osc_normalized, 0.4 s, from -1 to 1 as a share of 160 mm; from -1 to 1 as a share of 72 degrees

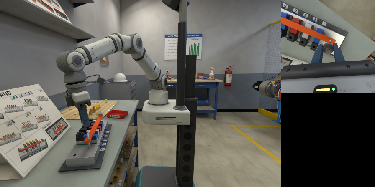R 347 597 147, -10 -8 -99, -62 78 0, 27. Base. Camera 89 1102 347, 9 -98 -18, -100 -9 -2

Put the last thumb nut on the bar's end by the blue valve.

[-0.014, 0.033, -0.036, -0.001, -0.003, 0.022, 0.73, 0.000, 0.000, 0.000]
